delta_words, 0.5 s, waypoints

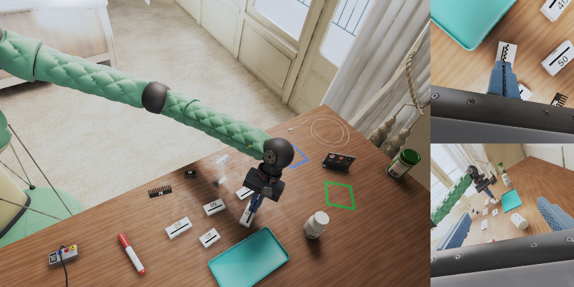R -182 613 9, 85 12 51, 47 28 -84, 110. L 183 790 406, -17 93 -32, -88 0 47, 2. Camera 840, 6 77 64, 100 -8 0

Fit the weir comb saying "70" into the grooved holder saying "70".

R right 0 tipaway 0 L right 1 down 12 ccw 1 close 2
